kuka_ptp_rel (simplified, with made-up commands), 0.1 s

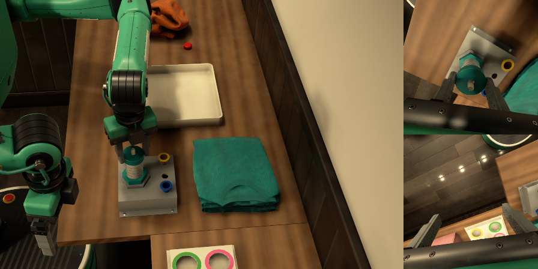R joints -7 122 17 107 123 -89 23, 464 -456 266, 0 0 -100, 0 100 0, 110. L joints 99 -4 -88 78 -81 94 -157, 535 -162 137, 0 0 -100, 86 52 0, 51. Torso joints 597. Base. Camera 758 -985 1077, -5 69 -72, 99 11 3

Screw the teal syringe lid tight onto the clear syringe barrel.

L: PTP_REL {A1 -0.03, A2 -0.01, A3 0.03, A4 -0.10, A5 0.07, A6 0.04, A7 -0.08}
L: GRIP(45.2)
